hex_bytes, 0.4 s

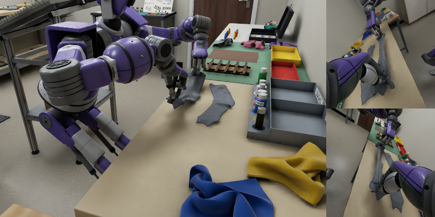R 39 385 874, 0 100 0, 64 0 77, 0, tips 11 42 125, 21 41 122, 9 56 126, -10 43 56. L 150 386 1144, 0 100 0, 6 0 100, 0, tips 14 -40 125, 25 -50 125, 8 -54 126, -10 -43 56. Base. Camera 455, 0 45 89, 100 0 0

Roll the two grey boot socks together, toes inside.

7E18097258108157AAFFF8008008008008008008008008008008008007E280571C8097F9859FFF800800800800800800800800800800800800800800800
